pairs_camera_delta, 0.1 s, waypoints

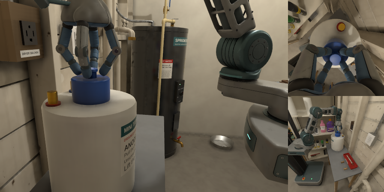R -128 -65 453, -4 96 29, -3 -29 96, 40, tips 0 -30 156, 28 0 157, 0 29 157, -30 0 157. Camera 399, 4 -96 -29

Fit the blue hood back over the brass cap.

position x=+7 y=-36 z=-11 rotation rx=-2.6 ry=-2.8 rz=+8.9 grip=+40 thumb thumb_x=+0 thumb_y=-20 thumb_z=+0 index index_x=+22 index_y=+0 index_z=+0 middle middle_x=+0 middle_y=+21 middle_z=+0 ring ring_x=-20 ring_y=+0 ring_z=+0
